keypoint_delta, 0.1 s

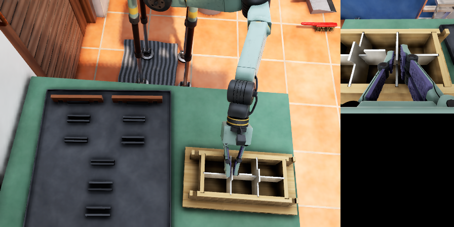R 209 940 198, -4 63 -78, -100 1 6, 12. Base. Camera 1048, 2 93 38, 100 -2 0

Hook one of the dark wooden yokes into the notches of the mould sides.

R500500500505500500496500500 B500500500
